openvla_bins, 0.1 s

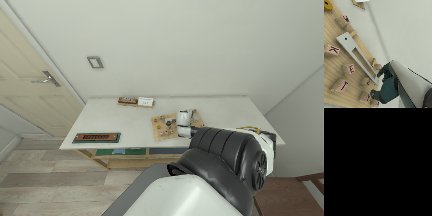R 192 88 779, 50 55 67, -7 -75 66, 25, tips 15 19 124, 15 74 125, 6 44 74, -10 40 66, -21 39 60. Base. Head -46 48. Camera 720, 0 -66 -75

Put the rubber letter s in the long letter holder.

128 128 128 128 128 128 66 128 128 128 128 128 128 128 128 128 128 128 128 128 128 128 128 128 128 128 128
